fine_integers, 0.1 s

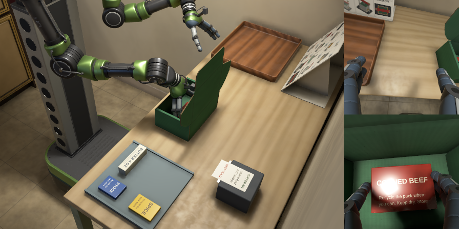R 609 4 887, 49 -3 -87, -1 -100 3, 115, tips 0 -67 146, 12 62 148, -12 69 147. L 508 314 1011, 74 -6 -67, 0 -100 9, 126, tips 0 75 145, 12 -74 147, -12 -74 147. Base. Camera 1058 -853 1830, -37 60 -70, 84 55 3
60916,424,88714,30053,43,7886,11536,0,-6713,14575,1152,6191,14803,-1151,6876,14657,50755,31357,101095,27948,521,12476,12610,0,7519,14543,1152,-7408,14653,-1152,-7408,14653,0,0,0

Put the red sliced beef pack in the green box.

60905,407,91327,30118,35,7877,12279,0,-7113,14575,1152,6691,14803,-1151,7276,14657,50748,31343,101117,27956,516,12479,12610,0,7519,14542,1151,-7410,14652,-1152,-7410,14652,1,6,2
